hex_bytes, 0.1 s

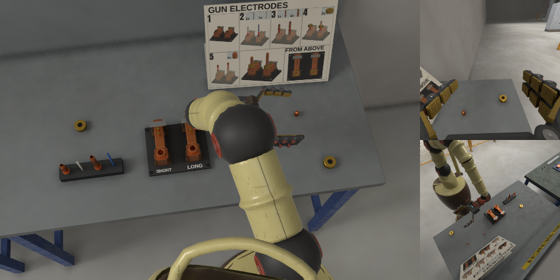R 236 1172 566, 95 29 11, 13 -2 -99, 132. Camera 1428, 0 92 39, 100 0 0

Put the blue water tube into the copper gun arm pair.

7987FE828800800800000
